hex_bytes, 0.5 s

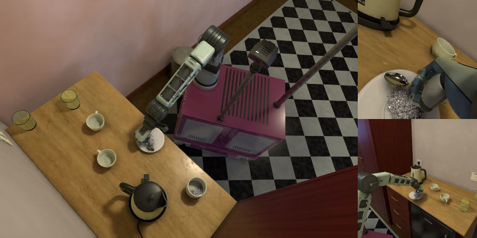R -29 1124 401, 11 99 -9, -76 2 -65, 0, tips 15 30 91, 17 42 92, 5 37 56, -8 35 50, -18 34 45. Camera 1151, 12 89 44, 99 -13 0

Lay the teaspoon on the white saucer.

7EF7FE837800800800FFF800800800800800800800800800800800800800800800
